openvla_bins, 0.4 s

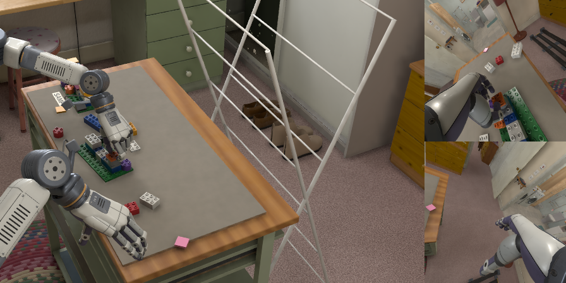R -199 202 1235, -4 79 61, 100 8 -5, 96, tips 15 -12 123, 21 106 124, 4 106 125, -13 107 122, -28 104 102. L -286 42 1813, -3 79 61, -62 -49 61, 12, tips 18 -30 107, 16 -72 111, 6 -43 74, -10 -41 66, -21 -39 60. Base. Camera 1214, 4 -79 -61

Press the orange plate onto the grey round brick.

128 128 128 128 128 128 255 128 128 128 128 128 128 128 128 128 128 128 128 128 128 128 149 137 99 129 115 118 40 128 128 126 129 131 125 128 128 128 128 128 128 128 128 128 128 128 128
